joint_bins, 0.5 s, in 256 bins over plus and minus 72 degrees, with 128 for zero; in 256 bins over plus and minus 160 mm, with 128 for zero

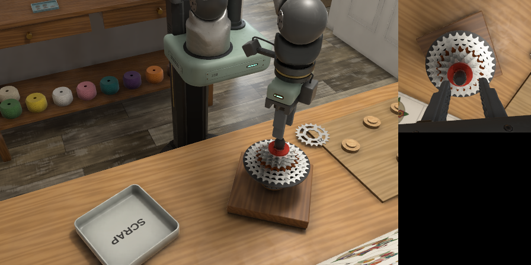R joints -2 38 -22 69 14 76 126, 639 -118 196, 0 0 -100, -56 83 1, 37. Torso joints 453. Base. Camera 1123 -512 711, -68 30 -66, 41 91 0

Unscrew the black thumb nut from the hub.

128 131 126 128 130 125 136 85 128 128 128 128
